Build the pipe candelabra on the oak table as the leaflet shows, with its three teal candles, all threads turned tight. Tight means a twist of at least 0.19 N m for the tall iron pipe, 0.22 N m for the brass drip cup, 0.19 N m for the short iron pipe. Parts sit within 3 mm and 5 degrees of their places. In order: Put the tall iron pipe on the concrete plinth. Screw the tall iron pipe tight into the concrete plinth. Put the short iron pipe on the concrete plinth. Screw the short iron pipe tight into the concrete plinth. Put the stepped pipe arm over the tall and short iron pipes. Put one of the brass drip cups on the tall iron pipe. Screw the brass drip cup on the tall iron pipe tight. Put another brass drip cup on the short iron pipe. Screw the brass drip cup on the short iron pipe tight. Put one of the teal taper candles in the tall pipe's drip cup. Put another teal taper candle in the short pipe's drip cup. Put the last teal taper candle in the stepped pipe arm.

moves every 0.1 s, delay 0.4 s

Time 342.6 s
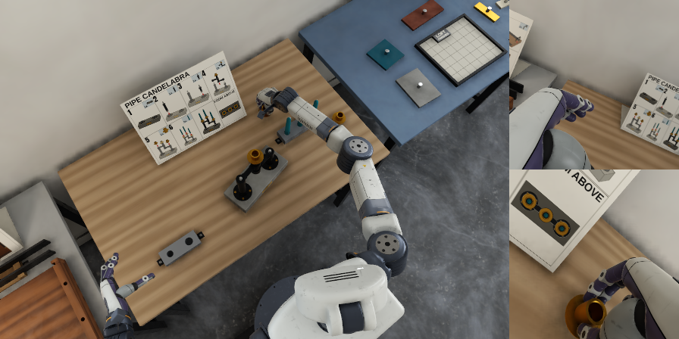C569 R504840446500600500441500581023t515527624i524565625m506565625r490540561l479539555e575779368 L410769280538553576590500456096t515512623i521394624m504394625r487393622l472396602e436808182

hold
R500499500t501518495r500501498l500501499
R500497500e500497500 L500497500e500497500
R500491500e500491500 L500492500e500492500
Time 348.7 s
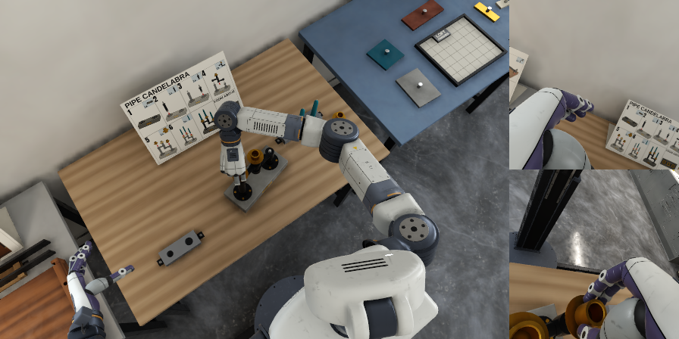C569 R482794357501600500511500401023t515527624i523565625m505565625r490543556l478541551e552739360 L410724280538553576590500456096t515512623i521394624m504394625r487393622l472396602e436762182

hold
R499499500
R499499500
hold
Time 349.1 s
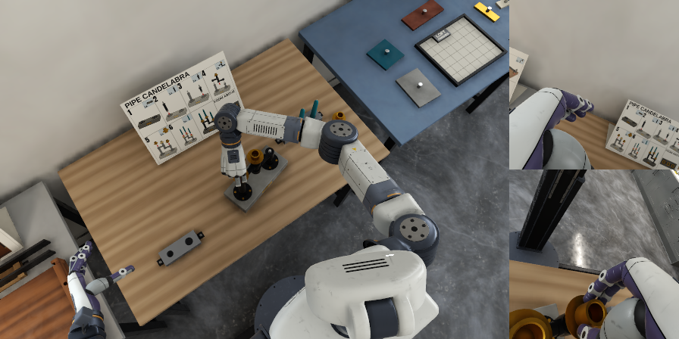C569 R482794358500600500511500401023t515527624i523565625m505565625r490543556l478541551e552739360 L410723280538553576590500456096t515512623i521394624m504394625r487393622l472396602e437762182

hold
R500500499502500499500
R499501498507500496500
R498501497510500494500
R498501497510500494500
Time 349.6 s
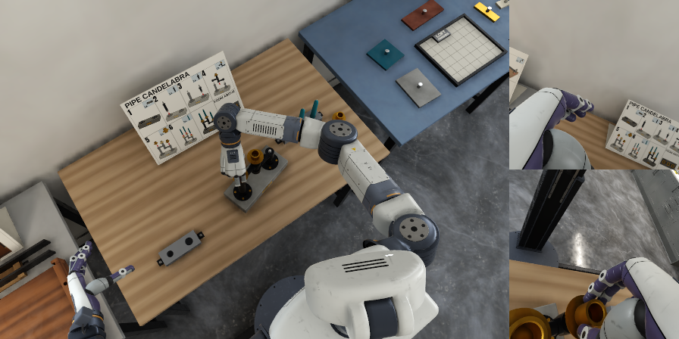C569 R482794358500600500511500401023t515527624i523565625m505565625r490543556l478541551e552739360 L410723280538553576590500456096t515512623i521394624m504394625r487393622l472396602e437762182

R498501497510500494500e492491500
R499501497510500493500
R499501498511500493500
R499502497511500494500
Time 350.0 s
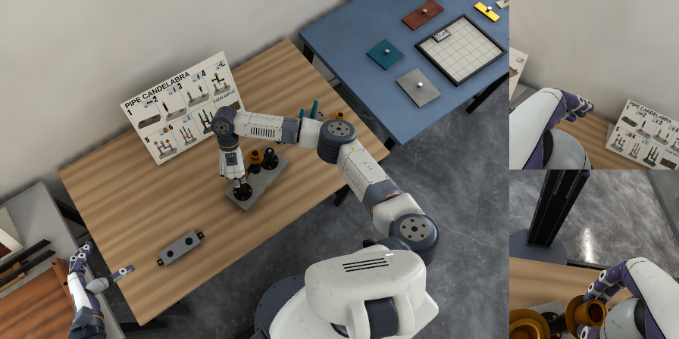C569 R482795357506599510511510401023t515527624i523565625m505565625r490543556l478541551e550738360 L410723280538553576590500456096t515512623i521394624m504394625r487393622l472396602e437762182

R499501497511500494500
R499501497510500494500
R498502497510500494500
R498502497510500494500
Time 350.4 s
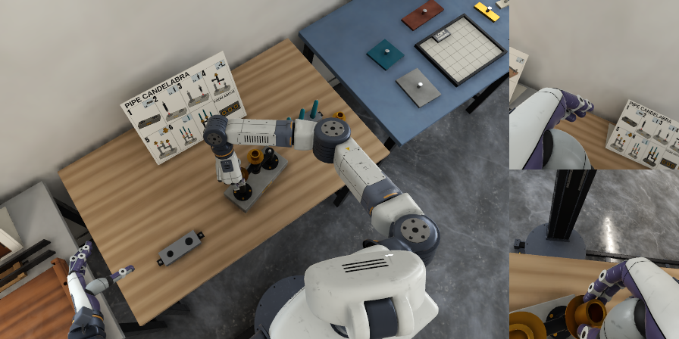C569 R482795357516595526513524404023t515527624i523565625m505565625r490543556l478541551e546735359 L410723280538553576590500456096t515512623i521394624m504394625r487393622l472396602e436762182

R499502497510500493500
R499503498511500493500
R498503498511500494500
R499503499510500494500
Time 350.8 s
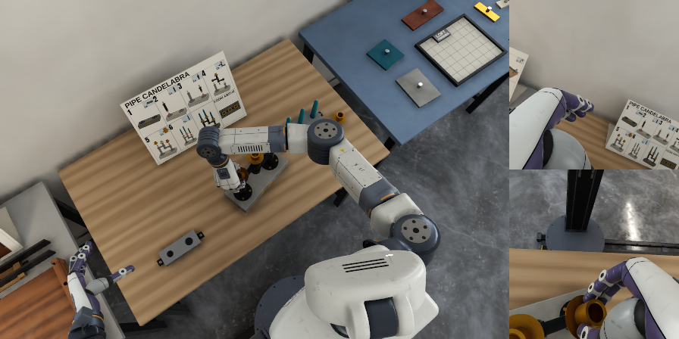C569 R481796356524588540515537408023t515527624i523565625m505565625r490543556l478541551e541734357 L410723280538553576590500456096t515512623i521394624m504394625r487393622l472396602e436762182

R500504500510500494500
R499504500511500494500
R500500502497500501500
hold
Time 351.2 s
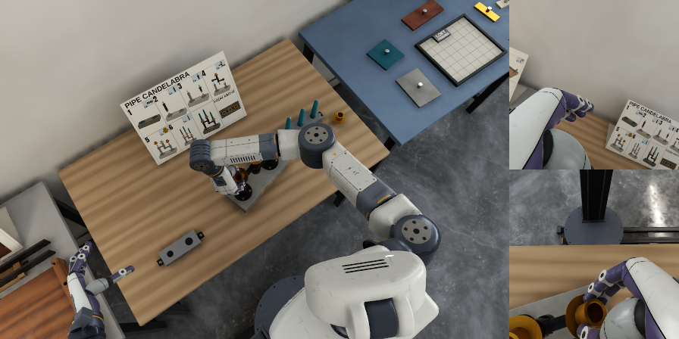C569 R481796355532578553520549415022t515527624i523565625m505564625r490543556l478541551e535733353 L410723279538553576590500456096t515512623i521394624m504394625r487393622l472396602e436762182

hold
hold
hold
hold
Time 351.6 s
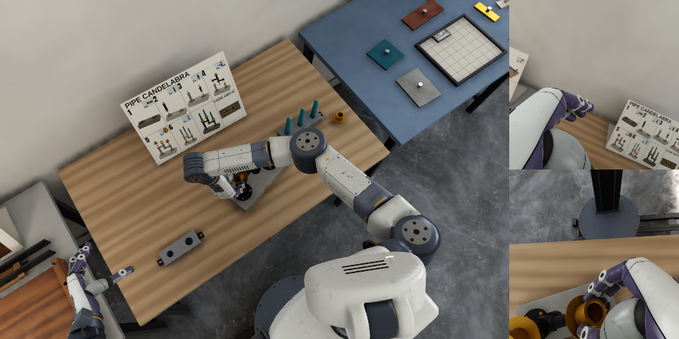C569 R481796355535575556521552417023t515527624i523565625m505565625r490543556l478541551e534733353 L410724279538552576590500456096t515512623i521394624m504394625r487393622l472396602e436762182

R500498501t500518495m501492497
R501496501
R500496501
hold
